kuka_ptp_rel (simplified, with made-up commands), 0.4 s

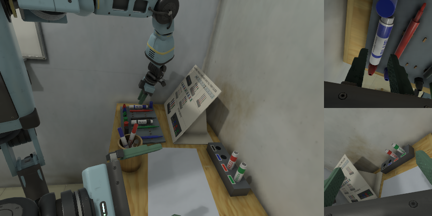R joints 62 -13 -74 59 120 -19 140, 421 332 244, 7 99 -10, 75 -12 -65, 110. L joints 28 97 -127 83 13 30 -41, -170 628 64, -26 -26 -93, 91 -38 -15, 31. Torso joints 488. Base. Camera 563 194 503, -68 55 -49, 58 81 11

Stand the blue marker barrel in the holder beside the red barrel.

R: PTP_REL {A1 0.00, A2 0.08, A3 -0.01, A4 0.10, A5 0.00, A6 0.02, A7 0.03}
L: PTP_REL {A1 0.06, A2 -5.79, A3 -3.78, A4 -4.87, A5 9.67, A6 1.53, A7 -6.12}
